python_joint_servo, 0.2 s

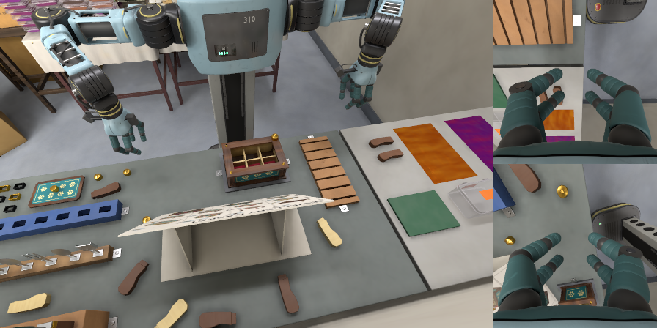R joints 80 102 -82 133 92 -86 -134, 318 -370 134, 1 4 -100, -97 26 0, 36, tips 19 -26 131, 19 26 131, -19 26 131, -19 -26 131. L joints 95 98 -85 138 -83 97 -143, 311 340 180, 1 0 -100, -100 4 -1, 32, tips 19 24 131, 19 -25 132, -19 -23 131, -19 24 131. Torso joints 669. Base. Camera 840 -119 691, -56 11 -82, 20 98 -1
right.servo_j([1.405, 1.787, -1.430, 2.324, 1.612, -1.504, -2.340])
right.gripper.move(0.036)
right.move_thumb(0.019, -0.026, 0.131)
right.move_index(0.019, 0.026, 0.131)
right.move_middle(-0.019, 0.026, 0.131)
right.move_ring(-0.019, -0.026, 0.131)
left.servo_j([1.662, 1.713, -1.486, 2.401, -1.454, 1.693, -2.488])
left.gripper.move(0.032)
left.move_thumb(0.019, 0.024, 0.131)
left.move_index(0.019, -0.025, 0.132)
left.move_middle(-0.019, -0.023, 0.131)
left.move_ring(-0.019, 0.024, 0.131)
torso.move(0.669)
base.move(0.000, 0.000, 0.000)

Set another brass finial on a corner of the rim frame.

right.servo_j([1.316, 1.815, -1.538, 2.197, 1.555, -1.315, -2.541])
right.move_thumb(0.019, -0.026, 0.132)
right.move_middle(-0.019, 0.026, 0.132)
left.gripper.move(0.033)
left.move_ring(-0.019, 0.023, 0.131)
